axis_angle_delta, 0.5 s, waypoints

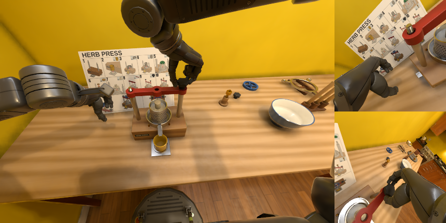R 433 -82 259, 1 -1 -100, 37 -93 1, 36, tips 12 21 124, 23 72 126, 5 72 126, -10 43 56, -22 42 51. L 420 203 142, 0 0 -100, -100 0 0, 52, tips 15 -13 125, 24 -80 126, 7 -80 125, -10 -40 66, -22 -40 60. Base. Head -5 45. Camera 106 -4 488, 65 -6 -76, -8 -100 1

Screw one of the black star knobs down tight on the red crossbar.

right position: 0.0 0.0 0.0; rotation: 0.00 0.01 1.00 56.4; gripper: 4.5; thumb: 0.2 -0.4 0.0; index: 0.0 0.4 0.0; middle: 0.1 0.5 0.0; ring: 0.0 -0.3 0.7; little: 0.1 -0.3 0.8
left position: 0.0 0.0 0.0; rotation: 0.75 -0.65 -0.06 0.3; thumb: 0.0 0.0 0.0; index: 0.0 0.1 0.0; middle: 0.0 0.0 0.0; ring: 0.0 0.0 0.0; little: 0.0 0.0 -0.1
base: 0.0 -0.1 0.0
head: -0.1 0.0
